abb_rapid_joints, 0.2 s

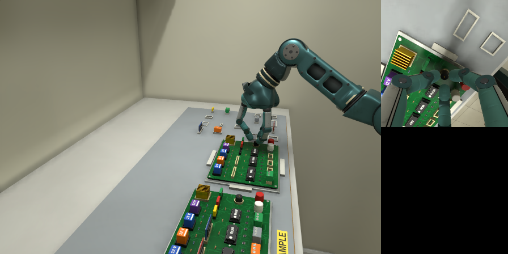R joints 40 5 117 16 -84 159, 382 -214 54, 0 0 -100, -97 25 0, 18, tips 0 -17 152, 15 9 152, -15 9 152. Torso joints 711. Base. Camera 560 524 388, 1 -92 -38, -100 -1 0
MoveAbsJ [39.8,4.8,116.6,15.8,-84.4,158.6], vmax, fine, tool0;
g_MoveTo 17.6;
Set_thumb [0.0,-16.9,152.1];
Set_index [14.9,8.6,152.3];
Set_middle [-14.9,8.6,152.1];
Set_torso [711.4];
Set_base [0.0,0.0,0.0];

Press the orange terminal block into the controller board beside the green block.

MoveAbsJ [40.4,9.8,114.8,16.1,-87.8,159.0], vmax, fine, tool0;
g_MoveTo 18.4;
Set_thumb [0.0,-17.9,152.1];
Set_index [15.6,8.9,152.7];
Set_middle [-15.2,8.6,152.1];
